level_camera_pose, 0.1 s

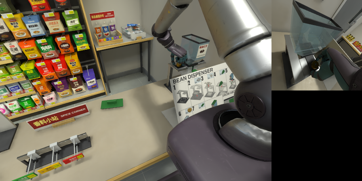R 239 381 706, 10 99 10, 90 -5 -44, 25, tips 14 19 125, 16 74 125, 6 44 74, -10 40 66, -21 39 60. Base. Camera 1419, -4 63 77, 100 6 0
R560595426510599510590495456025t500500500i500500500m500500500r500500500l500500500 B500500500

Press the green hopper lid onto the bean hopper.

R560590426510599510590495456025t500499500
